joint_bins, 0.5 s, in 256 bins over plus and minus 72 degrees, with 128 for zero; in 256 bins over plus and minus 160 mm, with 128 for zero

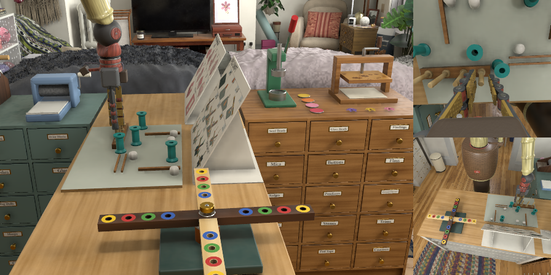R joints -47 41 39 78 1 21 46, 418 424 95, 0 1 -100, 2 -100 -1, 27. Torso joints 429. Base. Camera 659 -956 574, 3 93 -37, 100 -4 -1

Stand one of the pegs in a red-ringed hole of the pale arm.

128 128 128 128 128 128 128 0 128 128 128 128
